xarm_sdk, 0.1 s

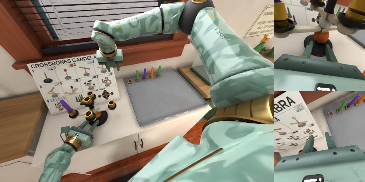R 594 -218 229, 33 -17 -93, -48 -88 -1, 38. L 499 0 27, 57 -76 -30, -80 -60 0, 41. Base. Head -37 48. Camera 153 -47 551, 54 -40 -74, -60 -80 0
right.set_servo_cartesian([594.4, -217.6, 229.2, -179.4, -21.8, -28.6])
right.set_gripper_position(295)
left.set_servo_cartesian([499.5, -0.4, 26.6, -179.9, -72.6, -53.3])
left.set_gripper_position(316)
base.move(0.0, 0.0, 0.0)
head.move(-36.6, 47.7)

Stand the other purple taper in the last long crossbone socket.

right.set_servo_cartesian([600.3, -270.2, 209.3, -179.5, -22.1, -28.7])
left.set_servo_cartesian([499.3, -0.8, 18.0, -179.9, -71.3, -53.4])
left.set_gripper_position(311)
head.move(-36.5, 47.8)
